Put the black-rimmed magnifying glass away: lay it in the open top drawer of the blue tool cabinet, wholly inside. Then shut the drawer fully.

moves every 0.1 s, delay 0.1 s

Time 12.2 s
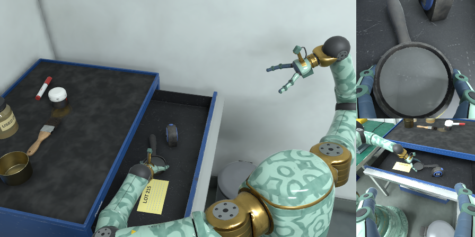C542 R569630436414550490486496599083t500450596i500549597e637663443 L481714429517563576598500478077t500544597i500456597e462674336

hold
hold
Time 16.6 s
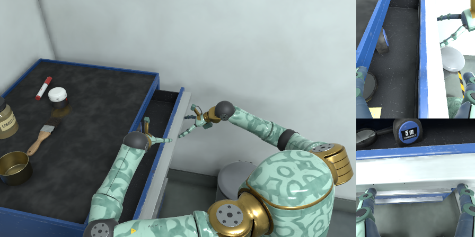C542 R503700464421558517521500598083t500450596i500551596e597700443 L481680429517563576598500478083t500558591i500443592e461663335

R461499508
R467499507t500501500i500495502
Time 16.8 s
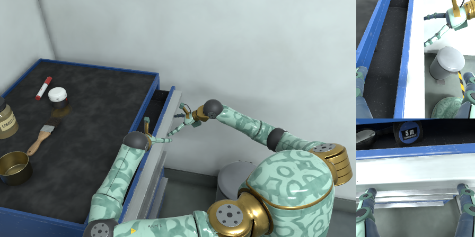C542 R494700466421558517521500598083t500450596i500551596e587698443 L481680429517562576598500478083t500558591i500443592e461663335

R474500505
R479499504i500495502
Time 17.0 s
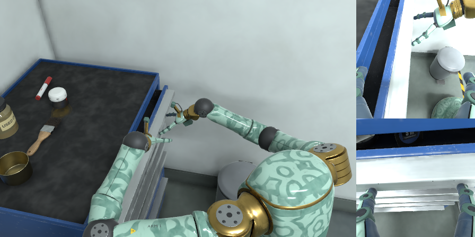C542 R486700468421558517521500598083t500451596i500551596e577695441 L480680429517562576598499478083t500558591i500443592e461663335

R484499503i500495502
R486499503
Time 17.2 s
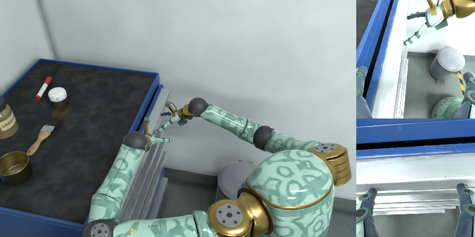C542 R482700468421558517521500598083t500451596i500550596e574693441 L480680429517562576598499478083t500558591i500443592e461663335

R489499502i500495502
R492499501i500495502
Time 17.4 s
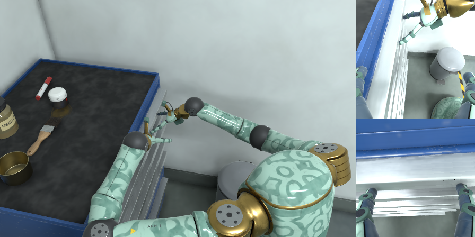C542 R479700469421558517521500598083t500451596i500548598e571692440 L480680429517562576598499478083t500558591i500443592e461663335

R496499500i500499500
R499499500i500501499
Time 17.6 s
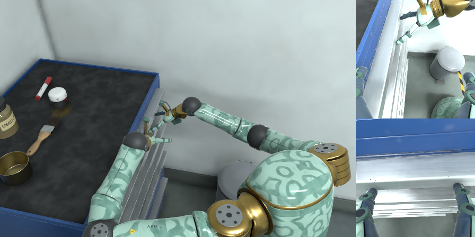C542 R478700469421558518522500598083t500451596i500547598e570691440 L481680429517562576598500478083t500558591i500443592e461663335

R499499500500499500500i500502499
hold
R500499500
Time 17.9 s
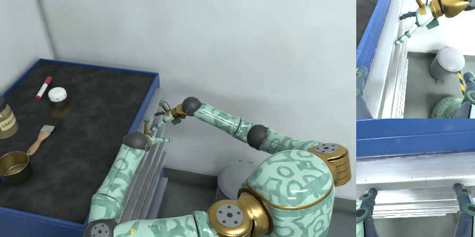C542 R478700469421559518522500598083t500451596i500548597e569691440 L481680429517562576598500478083t500558591i500443592e461663335

R502498500i500502500
R515493497
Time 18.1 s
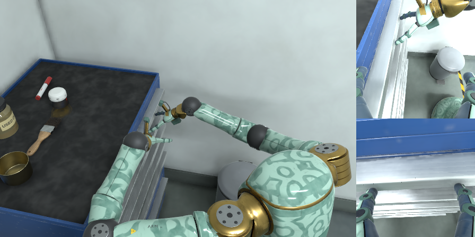C542 R478700469421559518522500598083t500451596i500549597e570691440 L480680429517562576598499478083t500558591i500443592e461663335

R529488493i500502500e527505511
R538485492i500499500
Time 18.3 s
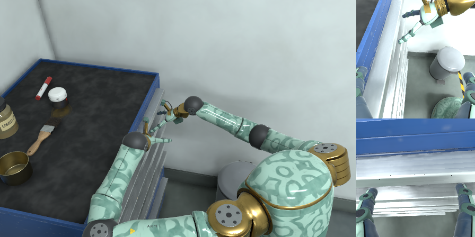C542 R482699468421559517521500598083t500451596i500550597e572692440 L480680429518562576598499478083t500558591i500443592e461663335

R538484491500499500500i500499500 L502498499
R534486492
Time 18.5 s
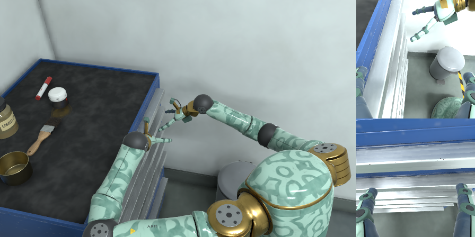C542 R490696467421558517521500598083t500451596i500550597e579693443 L480680429517562576598499478083t500558591i500443592e461663335

R529488494
R518493496500499500500
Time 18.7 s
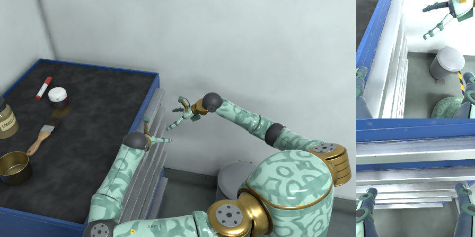C542 R498692465421559517520500598083t500451596i500549597e588694445 L480680429517562576598499478083t500558591i500443592e461663335

hold
hold
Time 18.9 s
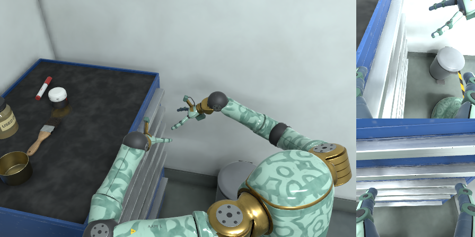C542 R499692465421558516520500598083t500451596i500549597e589694445 L480680429517562576598499478083t500558591i500443592e461663335

hold
hold
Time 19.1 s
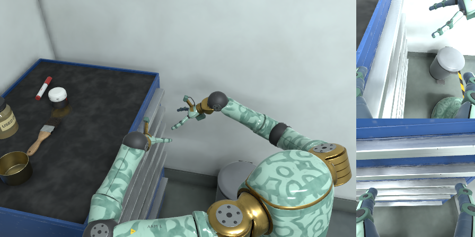C542 R499692465421559516520500598083t500451596i500549597e589694445 L480680429517562576598499478083t500558591i500443592e461663335

hold
hold
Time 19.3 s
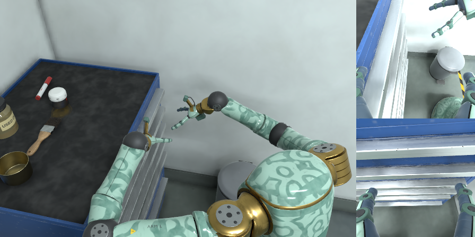C542 R499692465421559516520500598083t500451596i500549597e589694445 L480680429517562576598499478083t500558591i500443592e461663335

hold
hold
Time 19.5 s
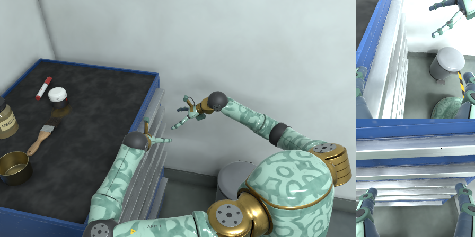C542 R499692465421559516520500598083t500451596i500549597e589694445 L480680429517562576598499478083t500558591i500443592e461663335

hold
hold
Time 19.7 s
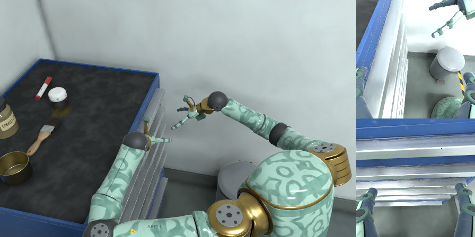C542 R499692465421559516520500598083t500451596i500549597e589694445 L480680429517562576598499478083t500558591i500443592e461663335

done
